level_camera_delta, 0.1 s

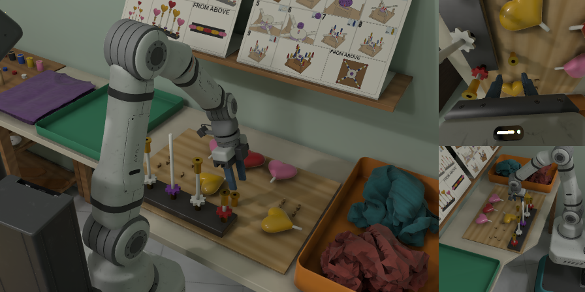R 68 799 984, 23 96 -15, 53 1 85, 41. Base. Camera 1685, 1 57 82, 100 -2 0

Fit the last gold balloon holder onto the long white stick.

R496529509502504501500 B500500500
